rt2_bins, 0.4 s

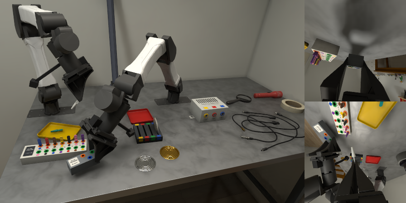R 283 -163 175, 17 47 -87, -96 -12 -26, 2. L 433 -123 42, 23 -66 -72, 94 34 -1, 40. Camera 940 -115 515, -83 28 -48, 29 96 6

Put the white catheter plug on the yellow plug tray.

0 106 106 91 80 124 139 255 132 116 110 126 125 134 156
